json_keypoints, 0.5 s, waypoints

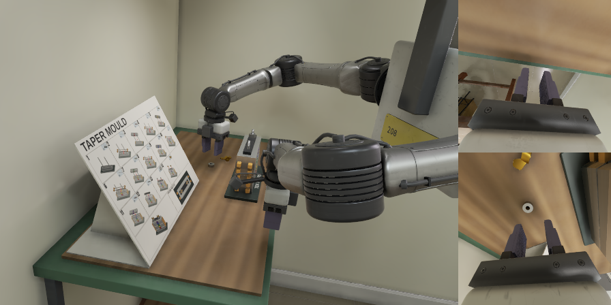R 459 -452 83, 0 1 -100, -75 66 0, 35. L 373 -39 68, 2 -1 -100, -36 -93 0, 23. Base. Camera 658 657 542, -21 -90 -38, -98 19 8
{"right": {"points": [458.9, -452.4, 203.0, 479.8, -469.9, 82.9, 438.0, -433.5, 83.2]}, "left": {"points": [371.7, -37.7, 187.7, 365.7, -58.6, 67.8, 381.3, -18.8, 67.7]}, "base": [0.0, 0.0, 0.000]}

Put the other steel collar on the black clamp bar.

{"right": {"points": [455.6, -473.6, 182.2, 477.9, -489.5, 62.1, 433.3, -456.7, 62.3]}, "left": {"points": [372.0, -37.6, 187.8, 366.0, -58.5, 67.8, 381.6, -18.7, 67.7]}, "base": [0.0, 0.1, 0.000]}
